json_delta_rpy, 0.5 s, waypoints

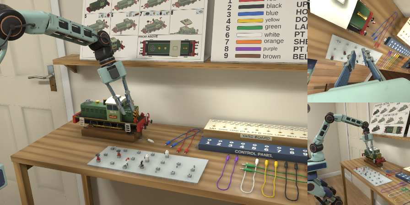R 499 -355 982, 2 -33 -94, 66 -70 26, 25. Base. Camera -535 -928 1376, 87 38 -31, 39 -92 -5

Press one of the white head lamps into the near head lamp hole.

{"arm": {"position": {"x": -52.8, "y": -60.5, "z": -58.6}, "rotation": {"roll": -15.6, "pitch": 19.7, "yaw": 19.1}}, "base": {"forward": -0.1, "left": -0.1, "turn_left": 0.0}}
